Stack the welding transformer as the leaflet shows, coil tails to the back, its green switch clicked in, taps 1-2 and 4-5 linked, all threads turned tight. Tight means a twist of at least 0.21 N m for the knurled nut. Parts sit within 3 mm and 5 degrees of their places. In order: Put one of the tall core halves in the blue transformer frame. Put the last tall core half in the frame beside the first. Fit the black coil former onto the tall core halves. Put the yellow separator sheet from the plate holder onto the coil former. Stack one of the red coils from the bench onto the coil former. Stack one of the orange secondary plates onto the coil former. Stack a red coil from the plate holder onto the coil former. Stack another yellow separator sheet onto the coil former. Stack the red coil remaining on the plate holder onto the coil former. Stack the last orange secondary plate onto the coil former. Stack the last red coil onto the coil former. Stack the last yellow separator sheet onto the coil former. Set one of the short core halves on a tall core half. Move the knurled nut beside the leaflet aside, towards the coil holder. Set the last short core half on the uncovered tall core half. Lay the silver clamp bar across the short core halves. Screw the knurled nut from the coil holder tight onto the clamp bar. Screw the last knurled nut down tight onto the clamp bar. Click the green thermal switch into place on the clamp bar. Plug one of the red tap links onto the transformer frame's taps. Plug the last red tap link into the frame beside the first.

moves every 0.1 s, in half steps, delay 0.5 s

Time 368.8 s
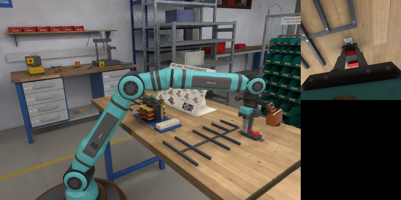C518 R616619481500600500583500555031

R496472501
R498462500
R498452498
R498448498
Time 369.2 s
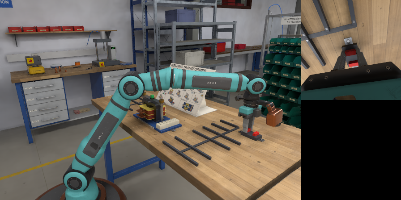C518 R616618481500600500583500555031

R496454499
R496468501
hold
hold
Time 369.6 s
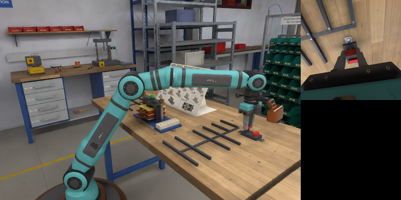C518 R616613481500600500583500555031

hold
R486482503
R467466507
R431456520
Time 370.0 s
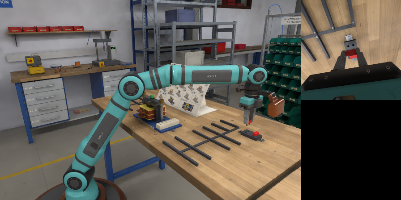C518 R616607481500600500583500555031

R394456532
R368466540
R354474543
R350486542
R348490544500500500500
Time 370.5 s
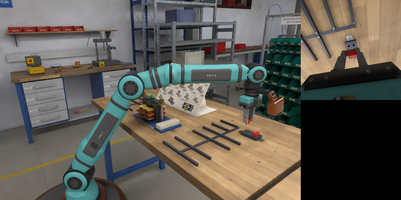C518 R614605482500600501583500555031

R348494544
R348496544
R348500544
R348504546
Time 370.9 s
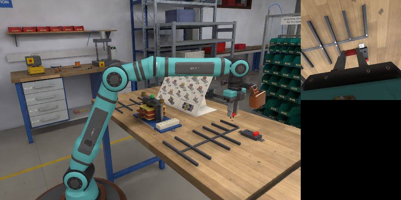C518 R592600488500600500583500555031

R348508544
R350514546
R358524542
R371536539
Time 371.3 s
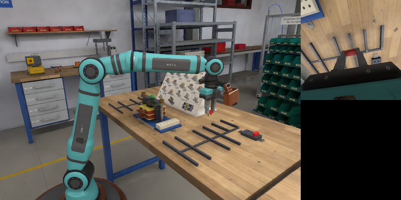C518 R567599496501600500583499555031

R408544527
R446544514
R479530505
hold
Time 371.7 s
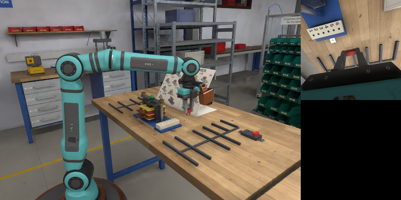C518 R541601504501600500583500555031

hold
hold
R496502501
R496506501
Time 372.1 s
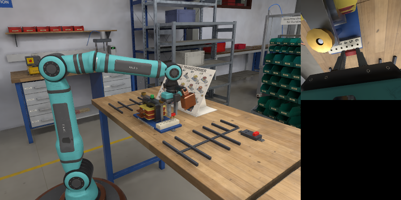C518 R527609508500600500583500555031

R496510501
R498512500
R498512500
R498512500
R498512498
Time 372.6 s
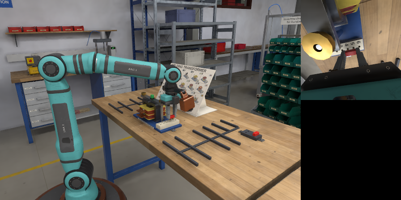C518 R527610508500600500583500555031

R498510498
R498506498
hold
hold
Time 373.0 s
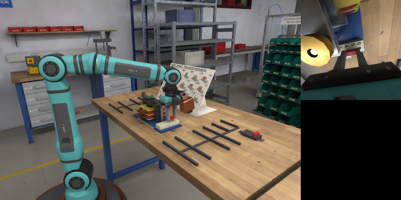C518 R527613508500600500583500555031

hold
R498498500500500500511
hold
hold
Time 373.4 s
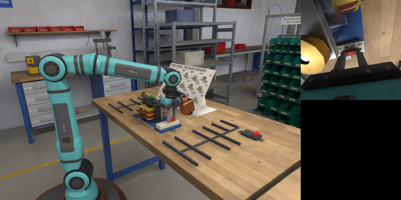C518 R527615508500600500583500555031

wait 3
R498486498
R502466498
R528450488
R570442472
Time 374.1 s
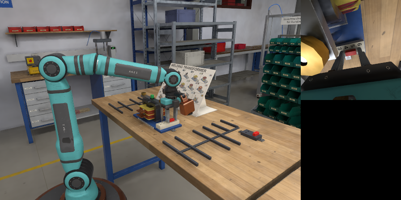C518 R527615508500600500583500555042

R613448456500500500506
R642462446
R654474439
R658482438
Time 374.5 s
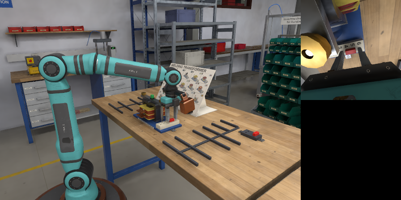C518 R528611508500600500583500555042

R658488438
R658492438
R658496438
R660498437
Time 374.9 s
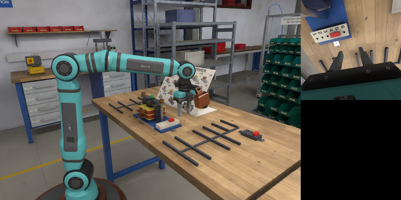C518 R549603500500600501583500555048

R658502438
R658504438
R654512439
R649522442
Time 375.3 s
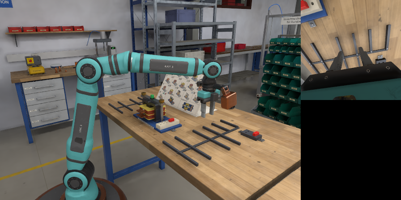C518 R577602489499600501583500555048

R624532452
R587538466
R549532483
hold
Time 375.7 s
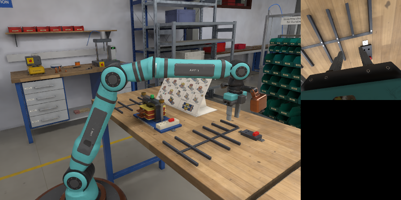C518 R604603479499600501583500555048

hold
hold
hold
R498512498
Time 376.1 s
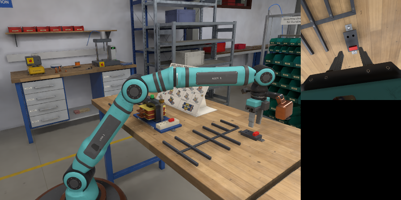C518 R621609472499600500583500555048

R498526500
R498540500500498498500
R498542500
R496534501
R496522499500500500500
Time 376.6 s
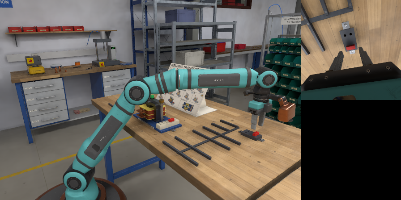C518 R622610472500600500583500555048

R496510501
hold
R498498500
R498496498500500500460
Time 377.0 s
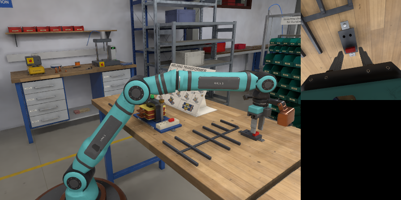C518 R623617472500600500583500556048

R498496498500500500460
R498496498500500500460
R498496500500500500490
R498496500500500500490
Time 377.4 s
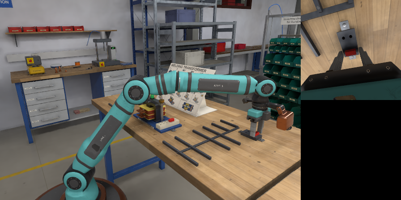C518 R622619472500600500583500556048

R498490500500500500490
R496482501
R496476501
R496472501
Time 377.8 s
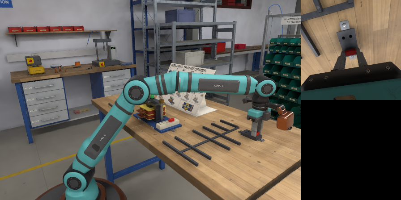C518 R623619472500600500583500556031

R498462498
R498454498
R498448498
R498454500
R498468500
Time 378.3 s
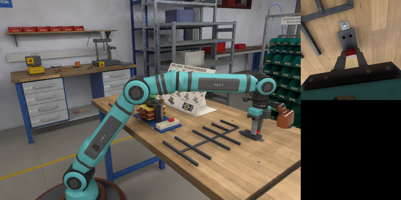C518 R622616472500600500583500556031

hold
hold
hold
R486482503
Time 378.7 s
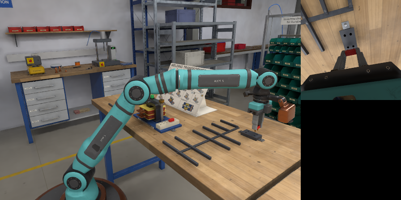C518 R622609472500600500583500556031

R471468507
R436458514
R403458524
R374464532
R362474535
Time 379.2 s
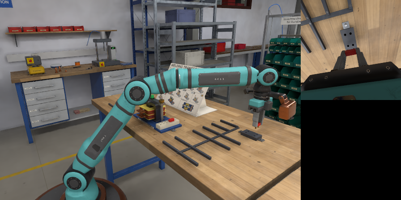C518 R623607472500600500583500556031

R356482536
R356488536
R355492537
R355494537
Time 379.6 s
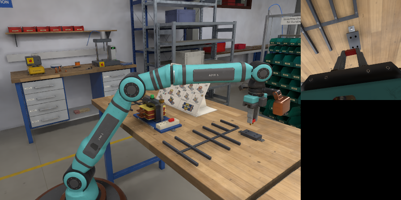C518 R612602475500600500583500556031

R355496537
R355498537
R356498536
R356500536500502500500
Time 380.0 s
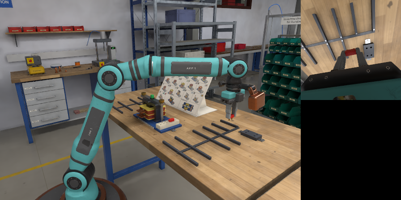C518 R588599481500600500583500556031

R356502536
R355504537
R355510537
R356514536
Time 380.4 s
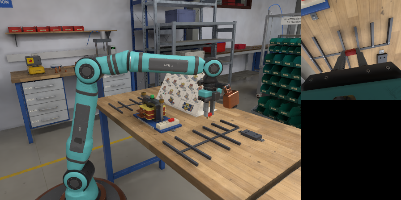C518 R564599487500600500583500556031

R366526534
R382536531
R417542521
R454540512
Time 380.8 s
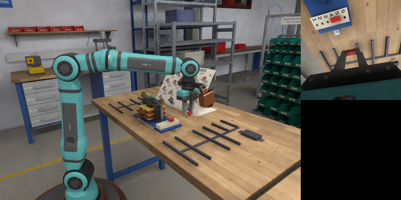C518 R539600493501600500583500555031

R482526504
R494512501
hold
hold
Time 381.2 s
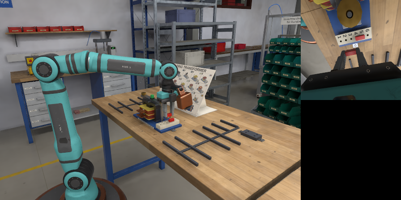C518 R518605499501600500583500555031

hold
R498504498
R498508498
R498512498
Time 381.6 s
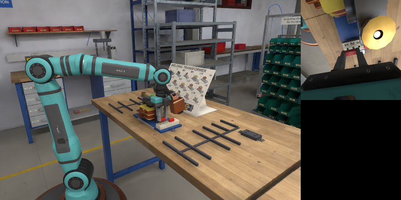C518 R514610500500600500583500555031

R498512498
R498514500
R498514500
R498512500
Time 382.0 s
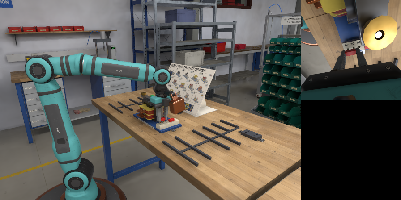C518 R514610500500600500583500555031

R498510498
R498506498
hold
hold
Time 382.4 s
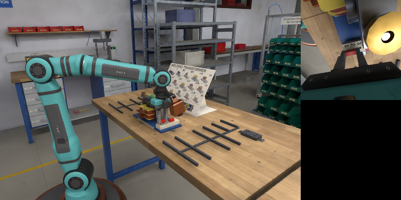C518 R514613500500600500583500555031

hold
R498498500500500500511
hold
hold
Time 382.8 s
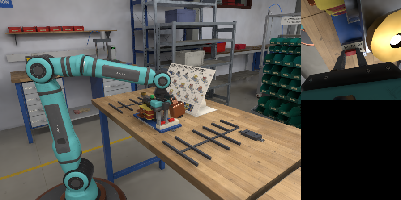C518 R514615500500600500583500555031

hold
R498496498
R498482498
R498462498
R498430498
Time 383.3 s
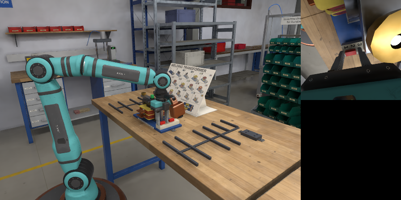C518 R514615500500600500583500555042

R500404498
R504386489
R510380479500500500540
R524386460500500500540
R534398443500500500540
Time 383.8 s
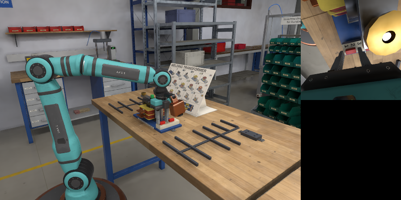C518 R514610500500600500583500555042

R545418426500500500540
R549436419
R544454431
R531468448
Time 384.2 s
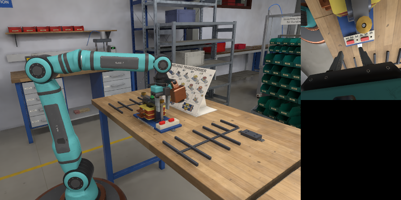C518 R516590497500600500583500555069

R516482472
hold
hold
R498498498
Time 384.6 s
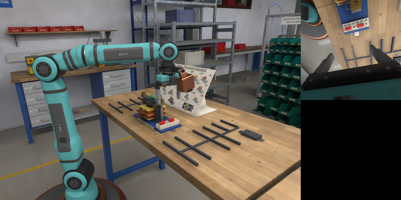C518 R524578485500600500583499555109

hold
hold
hold
hold
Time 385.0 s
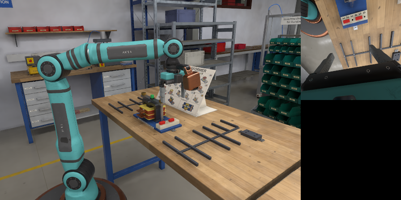C518 R526576481500600500583500555109

hold
hold
hold
hold
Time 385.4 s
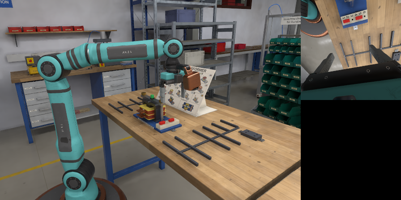C518 R526576481500600500583500555109

hold
hold
hold
hold
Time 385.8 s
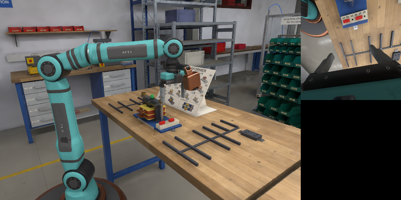C518 R526576481500600500583500555109

done
